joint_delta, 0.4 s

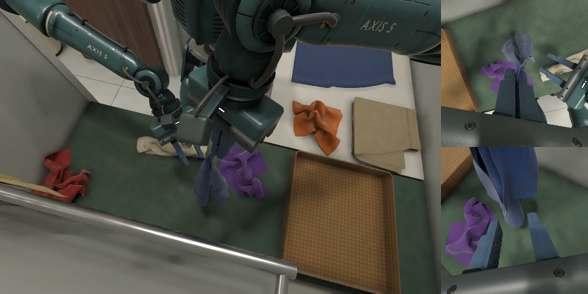R joints 106 14 -112 109 58 -35 61, 445 120 1016, 39 61 -69, 84 -54 0, 32. L joints 134 42 -105 96 112 -94 32, 468 201 1226, 25 1 -97, -33 -94 -9, 2. Torso joints 413. Base. Camera 577 235 1530, -34 -11 -93, -41 91 5

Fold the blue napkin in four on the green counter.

R481477501477486497506497 L500500500500500500499498
